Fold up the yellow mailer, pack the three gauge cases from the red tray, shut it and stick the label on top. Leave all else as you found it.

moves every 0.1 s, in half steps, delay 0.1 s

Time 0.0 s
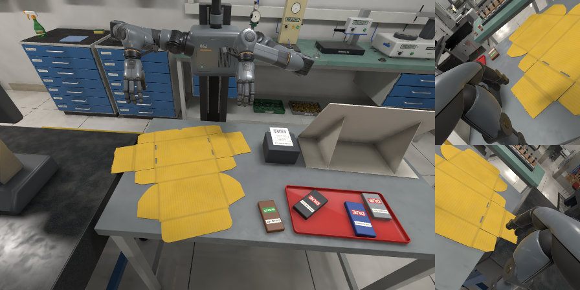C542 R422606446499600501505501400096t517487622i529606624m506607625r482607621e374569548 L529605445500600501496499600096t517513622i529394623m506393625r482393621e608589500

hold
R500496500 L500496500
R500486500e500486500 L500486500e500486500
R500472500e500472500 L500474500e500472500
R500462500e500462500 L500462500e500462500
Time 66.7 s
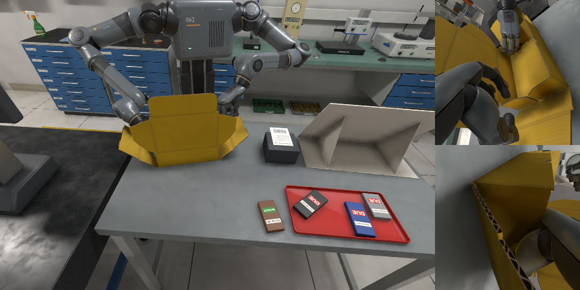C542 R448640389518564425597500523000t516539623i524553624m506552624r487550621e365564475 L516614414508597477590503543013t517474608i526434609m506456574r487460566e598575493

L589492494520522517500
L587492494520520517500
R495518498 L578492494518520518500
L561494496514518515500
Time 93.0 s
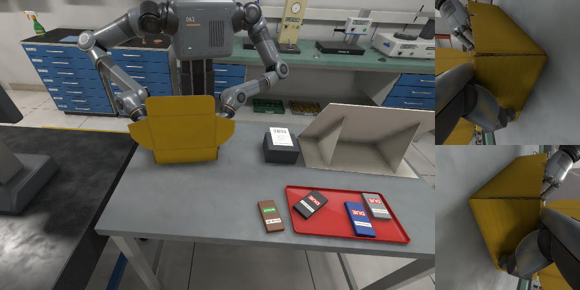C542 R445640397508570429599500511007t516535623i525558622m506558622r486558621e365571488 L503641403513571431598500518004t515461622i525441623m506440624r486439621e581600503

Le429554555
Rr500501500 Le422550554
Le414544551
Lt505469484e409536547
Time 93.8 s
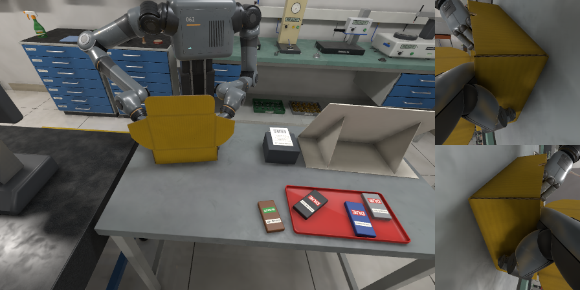C542 R445640397508570429599500511006t516535623i525558622m506558622r486558621e365571489 L504641403513571431598500518004t515461622i525441623m506439624r486439621e548617520

Rr500501500
hold
Rt502513495 Lt505470484i499510496
R499518498504498500500t502511497i500501501m500501501 L500510496498502501500t503476489i500507498m500504499r500504498
R500518496519498502500t502510497i500502501r500499500 L499510494508502503500t503481492i500504499m500502499r500503499e525496483
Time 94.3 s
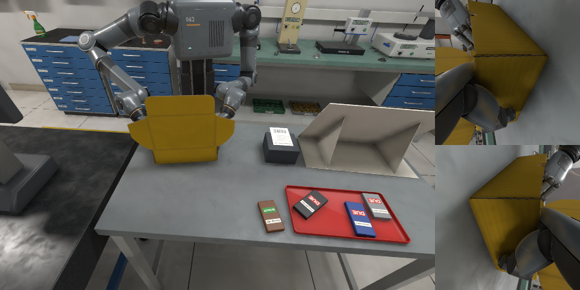C542 R445640397508571430599500511007t516535623i525558622m506558622r486559621e365571489 L504641403513571431598500518004t515461622i525441623m506439624r486439621e547617520

R500514491526500502500 L498510488515502503500t502484493i500502499e541490461
R500508482529502503500t503509497m500501500 L498508479521504505500t502486495i500501500m500501500r500502499e543484444
R494504471532504501500t503508498i500501500 L495508464523506506500t502488496e528478427
R490502463534508500500 L490506449525508505500t503488496i501500500m500501500r500501500e521468410
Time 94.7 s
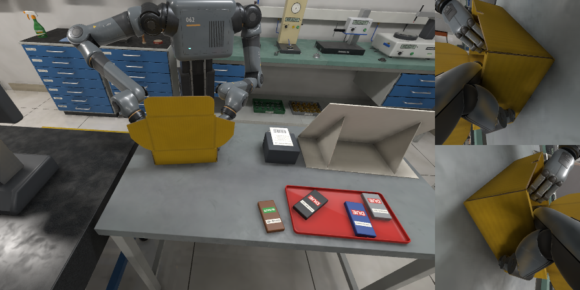C542 R444642396505584446599501510007t515536622i525560623m506560623r486559621e364562477 L503641400510579440599500516006t514461622i525440624m506439624r486438621e554615512

R485500454534510500500i500499500m500499500r500498499 L482504435527512504500t503489496m500500499e524452389
R484498447534512500500t502507498 L481504424526514502500e524436377
R487500448527512500500 L482502421519512502500t503490497e509434390
R489500452513512500500r500499500 L483500428510512502500m500501500e499434406
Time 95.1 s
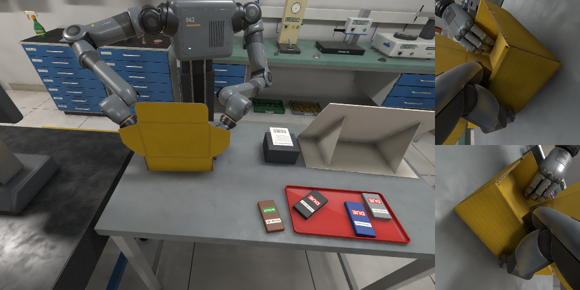C542 R440642387501594467600500502007t516536622i525560623m506560623r486558620e367560466 L500641387504589454600499507006t515461622i525439624m506438624r486438621e559605490

R491500464504512498500 L484500443503510501500e499442428
R493500474 L488500459501508502500t503490497i500502499m500500501e500452448
R496500484500504500500 L493500477e499472471
L495502491501502502500e499488489
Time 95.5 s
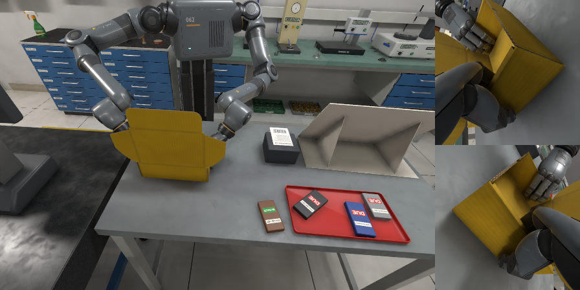C542 R437642380499595470600500496007t517536622i525560623m506559623r486558621e370563462 L497641376501590456600499501007t515462622i525440623m506438624r486437621e559593474

R504500498 L498502501i500501500
Lt502491497
R504500500
R506500499 L501502502
hold
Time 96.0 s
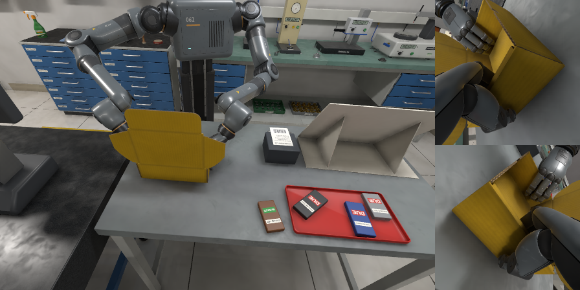C542 R437642379498595469600500495007t517536622i525560623m506559623r486558621e370563462 L497641375501590456600499500007t515461622i525439624m506438625r486438621e559591472

R507500501 L501502502 B500500498
Rt501508498 L502502504 B501500496
R507500501 L502502504501498502500 B501500494
R507500501501498497500 L502502504 B501500493
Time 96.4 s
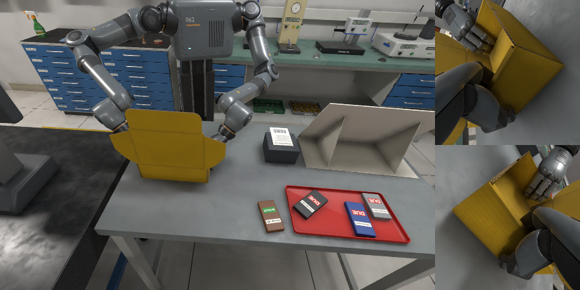C542 R438642379498595469600500495007t517537622i525560623m506560623r486558621e370564462 L497641375501590456600499500007t515461622i525439624m506438625r486438621e559591472

R510500502m500499500 L505502504m500501499 B501500492
R512500501500498500500 L508502507502498499500t503491497m500503499 B501500491
R515500499 L511502508502496499500m500502499 B501500490
R520500499502496499500i500498500r500498499 L514502509501496502500 B502500489
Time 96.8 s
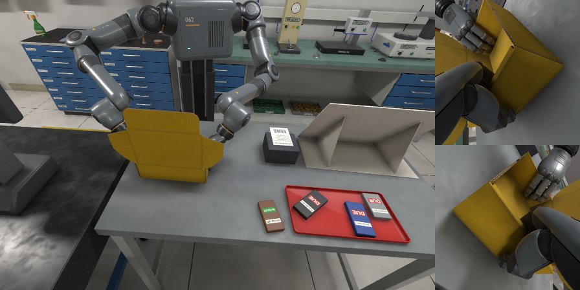C542 R436642380498595469600500494006t516537623i525560623m506559624r486558621e369564464 L495641375500590456600499499007t515462622i525440624m506438624r486438621e559592471

R521500498502496499500 L517502507501496502500t502491497 B502500488
R525500496500496500500t501508498 L520502508501496502500 B502500487
R526500498500496500500 L522502509501496502500 B502500487
R529500499502494499500r500499500 L523502510501496502500 B503500486
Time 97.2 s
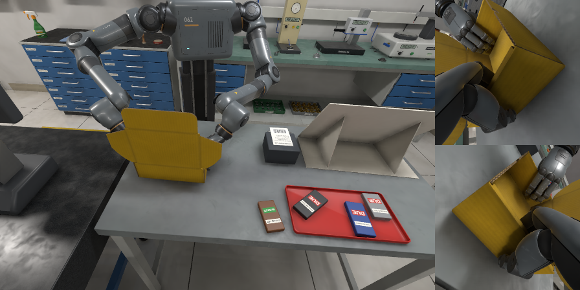C542 R435642380498595470600500493006t516537623i525559624m506559624r486558621e369566465 L494641375500590456600499498007t515462622i525440624m506438624r486438621e561593470

R530500498501494497500 L525502510502494499500 B503500484
R531500495499494498500i500499499 L527502509502494499500m500501500 B503500483
R532500497500494500500r500498499 L528502510501494502500 B503500483
R537500497502494499500 L531502511501494502500 B503500482
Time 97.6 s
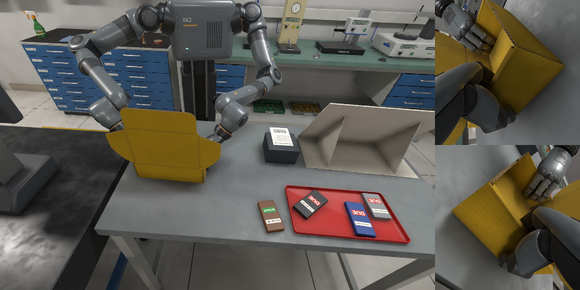C542 R434642380498595469600500492006t516537623i525559624m506559624r486558621e368569467 L494641375500590456600499498007t515462623i525440624m506438624r486438621e562594468

R538500496502492499500 L533502512503492501500 B503500481
R538500496500492500500 L534502514503492501500 B503500480
R541500497500492500500r500499500 L536502513500492500500 B503500480
R543500496501492497500 L538502512500492500500 B503500479
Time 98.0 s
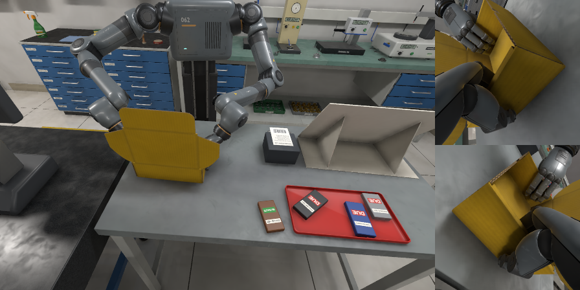C542 R433642381497595470600500492006t516537623i525559623m506559624r486558621e368572468 L493641375499590456600499498007t515462623i525440624m506438625r486438621e564596466

R545500495501492497500 L540502513501492502500 B503500478
R546500494500492500500r500498499 L541502515503492501500 B504500477
R546500494500490500500 L541502515503492501500 B504500477
R548500493502490499500 L543502514500492500500 B504500477
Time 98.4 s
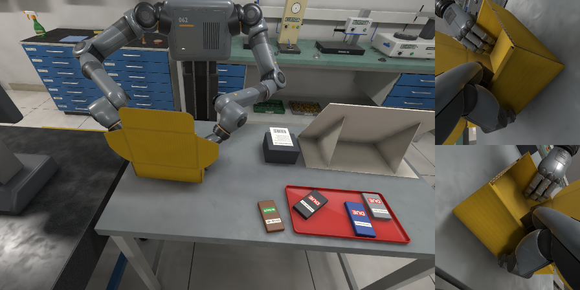C542 R433642381497595470600500491006t516537623i525559623m506559624r486558621e368575470 L492641375499590456600499497007t515462623i525440624m506438625r486438621e567597465

R551500494501490497500 L545502513500490500500 B504500477
R551500494499490498500r500499500 L546502515503490501500 B504500476
R551500494500490500500t501509497 L546502515503490501500 B504500476
R553500493500490500500 L546502515500490500500 B504500476
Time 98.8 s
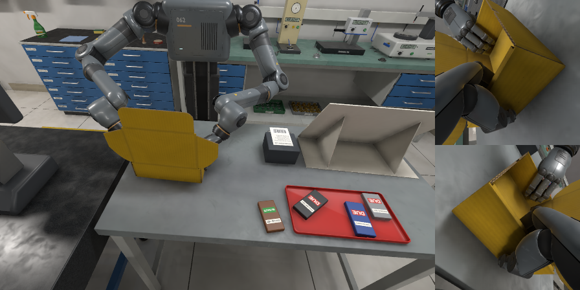C542 R433642381498595470600500492006t516536623i525559623m506559624r486558621e369578471 L492641375499590456600499497007t515462623i525440624m506438625r486438621e569597463

R553500493500490500500 L548502516500490500500 B504500475
R554500495501490497500r500498499 L548502516501490502500 B504500475
R554500495501490497500 L548502516503490501500t503490497 B504500475
R555500494500490500500 L548502516503490501500 B504500475
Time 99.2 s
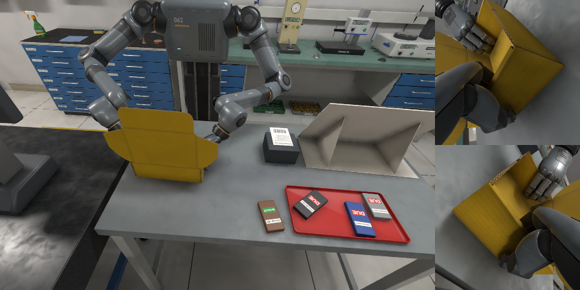C542 R433642381497595470600500491006t516537623i525559623m506559624r486558621e370581472 L492641375499589455600500497007t515462623i525440624m506439625r486438621e572597461

R555500494500490500500r500499500 L550502515502490499500 B504500475
R555500494501488497500i500500501 L550502515500490500500 B504500475
R554500492501488497500 L550502515501490502500e526500538 B504500475
R555500494502490499500t502509497r500498499 L550502515503490501500 B504500476
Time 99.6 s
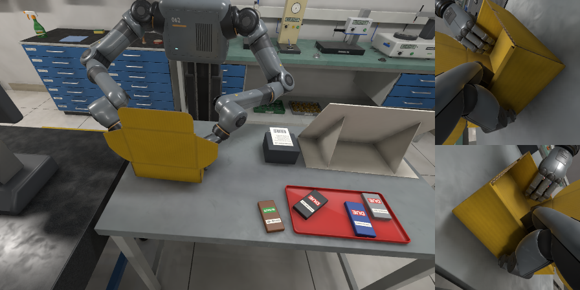C542 R433642381498595470600500491007t516536623i525559623m506559624r486558621e371583473 L492641375499590456600499497007t516462623i525440624m506439625r486438621e574596459

R555500494500490500500i500499499 L550502515502490499500 B504500476
R555500494500490500500 L550504515500490500500i500499500m500500499 B504500476
R555500494502490499500r500499500 L548504516500490500500 B504500476
R554498492501490497500 L548502516502490499500 B504500477
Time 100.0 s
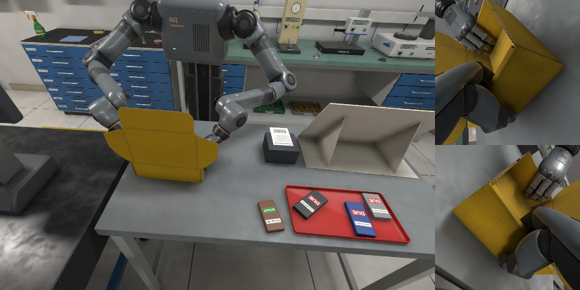C542 R433642381497595470600500491007t516536623i525559623m506559624r486558621e373584473 L492641375499590456600500497007t516462623i525440624m506438624r486438621e576595458

R554500492499490498500 L548504514503490501500t502492498i500502500m500502500 B504500477
R553500493500490500500 L548504514501490502500 B504500478
R553500493502490499500 L548502514500490500500 B503500478
R553500493501490497500 L547504512502490499500 B503500479
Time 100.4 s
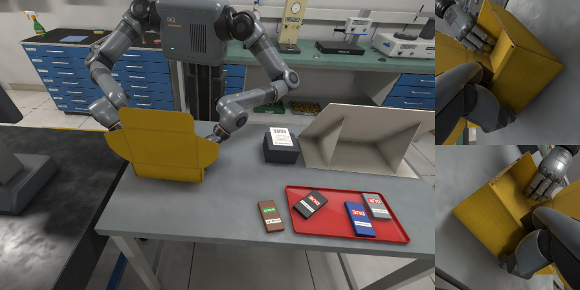C542 R433642381497595470600500491007t516536623i525559623m506559624r486558621e374585474 L493641375499590456600500497007t515462623i525440624m506439624r486438621e578593456

R551500494499490498500 L545504513502492499500m500501499 B503500480
R549500495500490500500 L543504514503492501500 B504500481
R549498495502490499500 L542504512503490501500 B504500481
R546500494501492497500 L541504510500492500500 B503500482
